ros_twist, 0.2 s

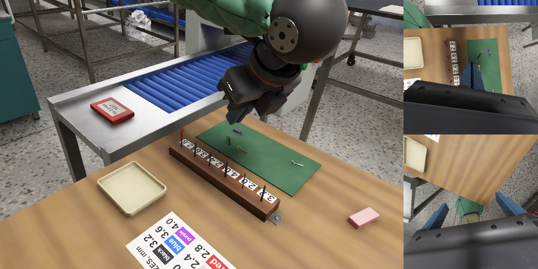R 620 -169 214, 0 0 -100, 0 -100 0, 110. L 937 121 109, -26 42 -87, 84 54 1, 3. Camera 899 -299 365, -4 81 -58, 100 8 4

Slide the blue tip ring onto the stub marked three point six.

right_twist: {linear: {x: -0.002, y: -0.001, z: 0.001}, angular: {x: 0.00, y: 0.00, z: 0.00}}
right_gripper: {position: 0.110}
left_twist: {linear: {x: -0.109, y: -0.047, z: -0.018}, angular: {x: 0.94, y: 0.36, z: -1.54}}
left_gripper: {position: 0.000}
